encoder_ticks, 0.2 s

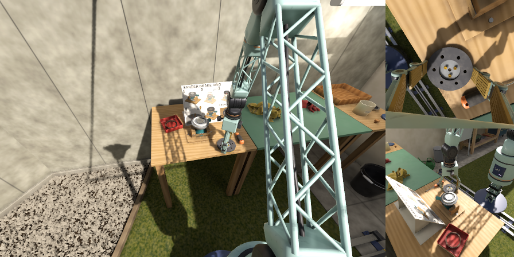R joints 13 46 116 0 18 -68, 696 -155 17, 0 0 -100, 82 -57 0, 122. Torso joints 162. Base. Camera 62 194 778, 73 -14 -67, -19 -98 0
2197,2570,3371,2048,2252,1273,122,162,0,0,2048

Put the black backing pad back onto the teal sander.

2197,2571,3372,2046,2250,1275,112,162,0,0,2048
